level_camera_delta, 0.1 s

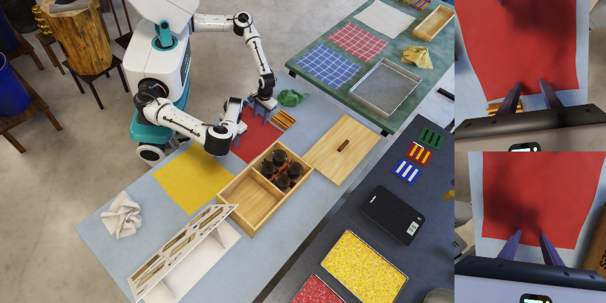R 64 1192 827, 0 100 0, 69 0 -72, 51. L 209 1192 971, 0 100 0, -69 0 72, 51. Base. Camera 1211, 3 84 54, 100 -4 0

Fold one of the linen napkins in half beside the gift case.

R500502500 L500501500
